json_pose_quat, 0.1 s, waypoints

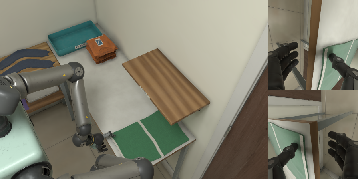R 444 -104 749, 64 -1 -76, -76 1 -64, 70, tips 0 -45 144, 23 43 147, 0 43 147, -23 43 146. L 448 99 747, 65 0 -76, 76 0 65, 71, tips 0 46 144, 23 -43 146, 0 -43 146, -23 -43 147. Base. Camera 179 -581 2130, 34 52 -78, 84 -54 1
{"right": {"position": [0.444, -0.104, 0.749], "rotation": [0.242, -0.660, 0.668, -0.243], "gripper": 0.070, "thumb": [0.000, -0.045, 0.144], "index": [0.023, 0.043, 0.147], "middle": [0.000, 0.043, 0.147], "ring": [-0.023, 0.043, 0.146]}, "left": {"position": [0.448, 0.099, 0.747], "rotation": [0.245, 0.664, 0.663, 0.244], "gripper": 0.071, "thumb": [0.000, 0.046, 0.144], "index": [0.023, -0.043, 0.146], "middle": [0.000, -0.043, 0.146], "ring": [-0.023, -0.043, 0.147]}, "base": [0.000, 0.000, 0.000]}

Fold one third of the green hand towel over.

{"right": {"position": [0.439, -0.103, 0.747], "rotation": [0.242, -0.657, 0.670, -0.248], "gripper": 0.069, "thumb": [0.000, -0.044, 0.145], "ring": [-0.023, 0.043, 0.147]}, "left": {"position": [0.443, 0.100, 0.746], "rotation": [0.245, 0.664, 0.663, 0.242], "gripper": 0.068, "thumb": [0.000, 0.043, 0.145]}, "base": [0.000, -0.001, 0.000]}
